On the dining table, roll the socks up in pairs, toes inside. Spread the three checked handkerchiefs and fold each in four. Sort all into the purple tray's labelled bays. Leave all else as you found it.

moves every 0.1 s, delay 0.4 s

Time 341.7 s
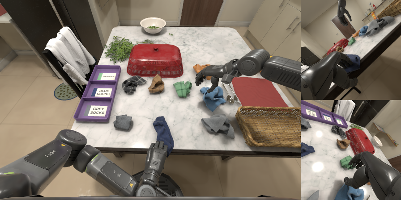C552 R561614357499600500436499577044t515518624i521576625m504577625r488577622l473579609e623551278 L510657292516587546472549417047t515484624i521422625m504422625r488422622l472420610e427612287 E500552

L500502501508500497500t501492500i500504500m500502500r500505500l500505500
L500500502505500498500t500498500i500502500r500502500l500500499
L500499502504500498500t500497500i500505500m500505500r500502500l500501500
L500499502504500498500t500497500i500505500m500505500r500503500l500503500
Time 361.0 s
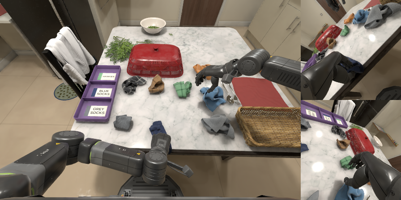C553 R561614357499600500436499577044t515518624i521576625m504577625r488577622l473579609e623551278 L513653299502599510472510405004t516461623i521443625m504441624r487445622l472443609e427612287 E500552

L500494504495498501500
L500492506490497502500l501501500
L500491508487497503500t503473487r500501500
L500490509487496503500i495519492l500501500e509493510
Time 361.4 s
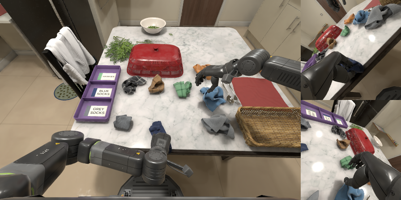C553 R561614357499600500436499577044t515518624i521576625m504577625r488577622l473579609e623551278 L513652299503599510472510404002t516460623i523443626m504442624r487447622l472445609e426612287 E500552

L500490510486495503500r500501500
L499491510485495503500m500508497
L498492511484494503500t504472486i499520492r500501500l500501500
L498492512484494502500t505472486
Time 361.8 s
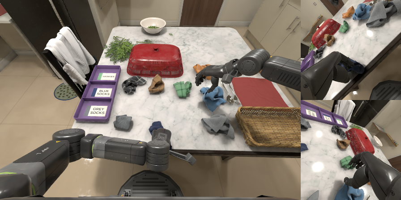C553 R561614357499600500436499577044t515518624i521576625m504577625r488577622l473579609e623551278 L513649301499600496476496403002t516460623i524443626m505442625r487448622l473446609e428611289 E500552

L498494512484493502500m500508497
L498496513484493502500i501521492r500501500e508489512
L497498514484492501500t505471486e504485516
L496499517484490500500l500501500e501483516
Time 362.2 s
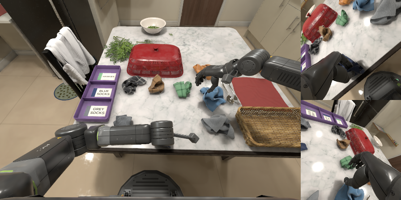C553 R561614357499600500436499577044t515518624i521576625m504577625r488577622l473579609e623551278 L513646305496597474485474405002t514460623i519443626m504443625r487449622l472447609e432609292 E500552

L494501518484489500500t507470485m501508496r500501500e500485513
L494500518486489500500e500484513
L493501516489490500500i503521491e498486511
L493501515493490500500e497492506
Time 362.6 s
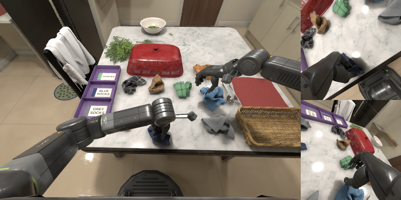C553 R561614357499600500436499577044t515518624i521576625m504577625r488577622l473579609e623551278 L512645310499588452495452412002t512461623i516444626m503444625r487450622l472448609e434605296 E500552

L493502513495490499500e498498502
L494502512497490499500m501508497
L494503511499492500500
L495503510501494500500t504469485
